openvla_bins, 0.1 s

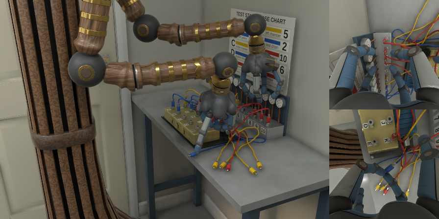R 179 66 1254, -2 72 69, 84 38 -38, 0, tips 0 -9 163, 122 0 174, 0 9 163, -121 0 174. L 387 -59 1376, 20 89 41, -40 45 -80, 65, tips 0 38 179, 46 -2 179, 2 -47 179, -36 0 179. Camera 1485, -3 -93 -38

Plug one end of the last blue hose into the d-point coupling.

131 123 127 134 121 120 1 128 128 128 128 128 128 128 127 127 128 128 128 122 122 125 125 141 127 74 128 128 128 125 129 128 127 132 127 128 128 128
